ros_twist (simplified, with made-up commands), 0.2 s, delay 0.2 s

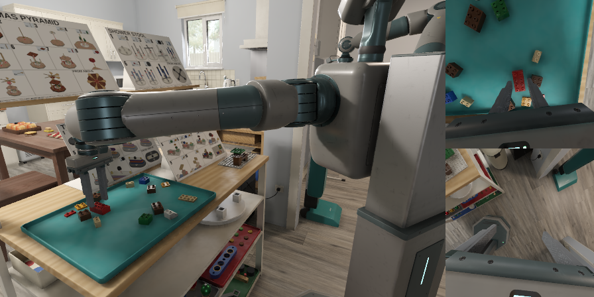R 460 -387 305, 0 0 -100, 0 -100 0, 128. L 429 737 50, 0 0 -100, -62 78 0, 42. Base. Camera -431 671 458, 87 -40 -30, -42 -91 -1

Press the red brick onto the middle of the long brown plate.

right_twist: {linear: {x: 0.000, y: 0.000, z: 0.000}, angular: {x: 0.00, y: 0.00, z: 0.00}}
right_gripper: {position: 0.128}
left_twist: {linear: {x: 0.001, y: -0.004, z: 0.002}, angular: {x: 0.00, y: 0.00, z: 0.00}}
left_gripper: {position: 0.042}
cmd_vel: {linear: {x: 0.000, y: 0.000}, angular: {z: 0.00}}
